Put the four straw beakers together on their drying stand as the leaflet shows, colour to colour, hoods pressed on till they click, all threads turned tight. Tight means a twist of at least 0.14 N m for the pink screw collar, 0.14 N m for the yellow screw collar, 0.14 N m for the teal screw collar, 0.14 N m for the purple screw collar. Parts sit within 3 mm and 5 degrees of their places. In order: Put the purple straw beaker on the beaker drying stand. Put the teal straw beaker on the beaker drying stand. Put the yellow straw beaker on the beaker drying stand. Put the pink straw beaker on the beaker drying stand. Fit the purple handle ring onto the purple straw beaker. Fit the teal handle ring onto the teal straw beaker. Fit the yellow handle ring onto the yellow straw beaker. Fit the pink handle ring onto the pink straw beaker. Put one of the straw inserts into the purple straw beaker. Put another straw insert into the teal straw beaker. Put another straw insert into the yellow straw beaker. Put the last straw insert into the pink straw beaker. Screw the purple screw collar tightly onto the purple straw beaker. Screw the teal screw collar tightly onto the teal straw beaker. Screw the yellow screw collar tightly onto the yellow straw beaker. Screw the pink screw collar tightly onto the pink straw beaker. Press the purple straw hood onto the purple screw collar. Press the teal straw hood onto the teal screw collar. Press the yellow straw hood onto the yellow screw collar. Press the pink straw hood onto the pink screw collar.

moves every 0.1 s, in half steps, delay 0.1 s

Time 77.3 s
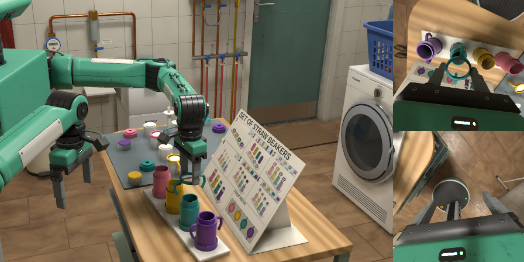C524 R431651497500600500471500404110e393611414 L498674553500600500451500587059e470623642

L499528503
L499544503
L499552503e497526499
L499550503e497524499
L497540504e499516498
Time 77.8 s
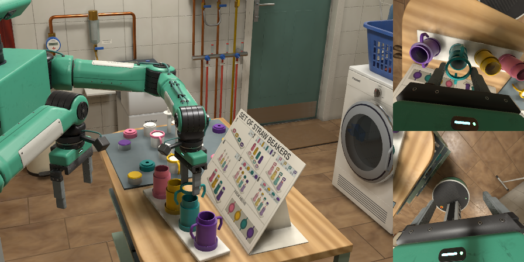C524 R431651497500600500471500404110e393611413 L498683553500600500451500587059e470627642

L498526501e499512498
L498514501e499508498
L499512503500498500500e499508498
L497512504e499510498
L499512503
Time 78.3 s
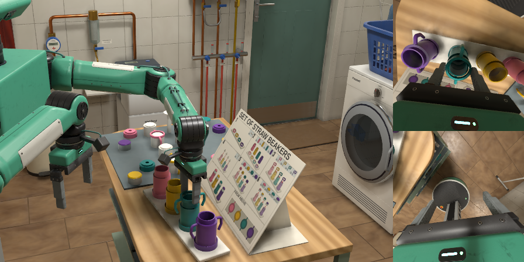C524 R431651497500600500471500404110e393611413 L498690553500600500450500587059e469630642

L498510501
L498512501
L498512501
L498510501
L497510504
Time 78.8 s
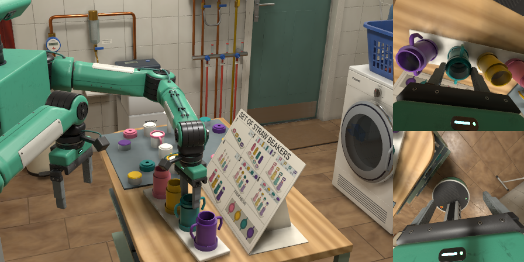C524 R431651497500600500471500404110e393611414 L498694553500600500450500586059e469633642

hold
hold
L498498501
hold
L498498501500500500515
hold
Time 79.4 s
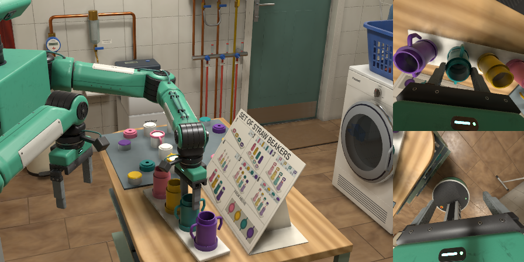C524 R431651497500600500471500404110e393611414 L498694553500600500450500587059e469633642

hold
hold
L497496504
L497482504
L498466505499502498500
L496448518499506498500
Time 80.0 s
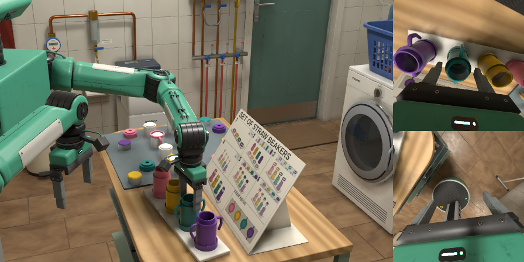C524 R431651497500600500471500404110e393611414 L498692553500600500450500587074e469632642

L492438536500512500500
L485444565500524500500
L482456589500536500500e484476585
L480472606501546502500e478480598
L479484609501554502500e472488596
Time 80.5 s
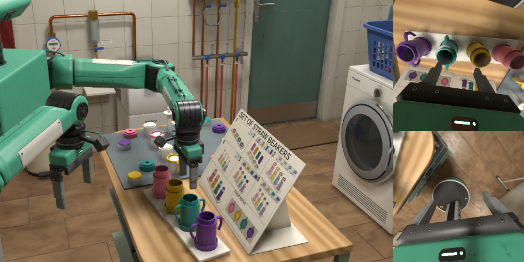C524 R431651497500600500471500404110e393611413 L496680568501600500469500595074e466625660

L477498610501562502500e463498601
L479498609500568500500
L477506610500576500500
L477508610503578501500
L479510609503578501500
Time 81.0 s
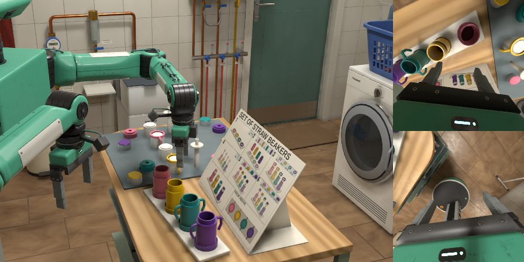C524 R431651497500600500471500404110e392611413 L491679593500600499521501598074e458625681

L479512609503576501500
L479514609500570500500e434494580
L478514607500564500500
L478518607500556500500
L479522602502548499500
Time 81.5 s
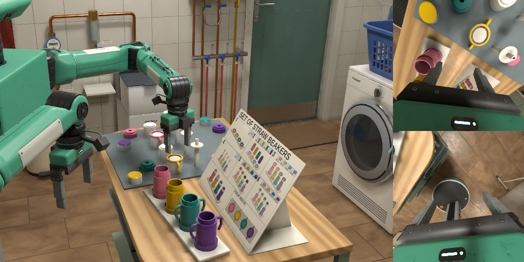C524 R431651497501600500471500404110e393612413 L485683624500600499580500560074e437625707

L482528589502538499500
L486532571502528499500
L490532544501518502500
L495526521
L498514505500502500500
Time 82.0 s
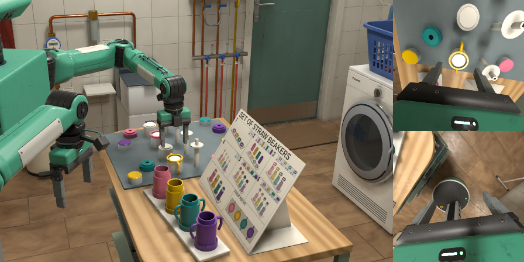C524 R431651498501600500471500404110e393612413 L482691642499600500593501537074e425626716

hold
hold
L498496501
L498500501
L500512496
L502526490e513504491
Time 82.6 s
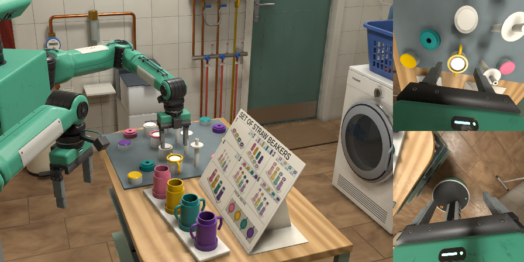C524 R431651497500600500471500404110e393612414 L482693643500600500593500537074e425627716

L502538490
L501544493
L498538496
L499526498
L497512499
